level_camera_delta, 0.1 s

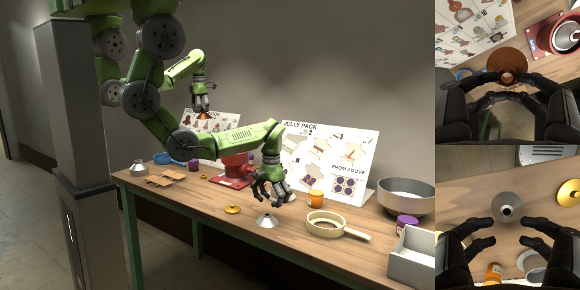R 168 498 990, 0 100 0, -66 0 75, 40, tips 19 -28 131, 18 28 131, -18 28 131, -18 -28 131. L -93 265 1504, 0 100 0, 39 0 -92, 24, tips 19 19 131, 18 -21 131, -18 -6 131, -18 5 131. Base. Camera 1344, -1 27 96, 100 3 0

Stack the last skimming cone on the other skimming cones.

R501528500500500500499t500500500i500500500m500500500r500500500 L500500500500500500485t500492496i502512495m500512493r500489493 B500500500
